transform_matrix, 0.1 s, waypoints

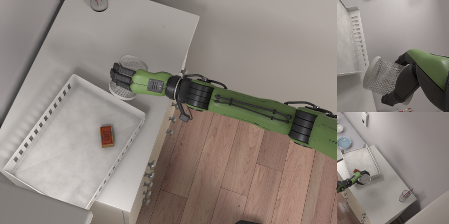R 627 -438 158, 61 -54 -58, 79 40 46, 70, tips 15 5 124, 21 90 125, 4 89 125, -13 89 122. Camera 493 101 1285, 0 -37 -93, -98 -18 7
matrix: 0.020 0.790 0.613 0.627 0.739 0.401 -0.542 -0.438 -0.674 0.463 -0.576 0.158; gripper: 0.070; thumb: 0.015 0.005 0.124; index: 0.021 0.090 0.125; middle: 0.004 0.089 0.125; ring: -0.013 0.089 0.122

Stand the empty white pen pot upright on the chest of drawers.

matrix: -0.036 0.800 0.599 0.611 0.617 0.490 -0.616 -0.461 -0.786 0.347 -0.511 0.158; gripper: 0.055; thumb: 0.016 0.031 0.122; index: 0.021 0.076 0.125; middle: 0.004 0.083 0.124; ring: -0.012 0.085 0.122
